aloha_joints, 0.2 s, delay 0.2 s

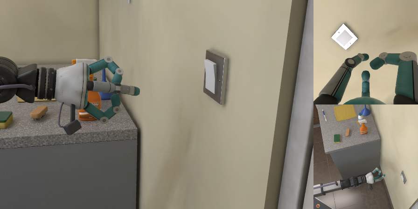R joints 46 79 122 4 -7 -113, 667 -634 1200, 70 -71 -13, 64 69 -32, 9, tips 0 0 146, 16 9 109, -16 9 108. Torso joints 751. Camera 38 -1040 1414, 83 46 -31, 50 -87 3
[0.801, 0.079, 0.122, 0.065, -0.128, -1.969, 0.07, 0.000, 0.000, 0.146, 0.016, 0.009, 0.109, -0.016, 0.009, 0.108, 0.751]

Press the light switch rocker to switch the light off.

[0.830, 0.089, 0.131, 0.008, 0.030, -1.912, 0.07, 0.000, 0.000, 0.146, 0.016, 0.010, 0.109, -0.017, 0.010, 0.108, 0.751]
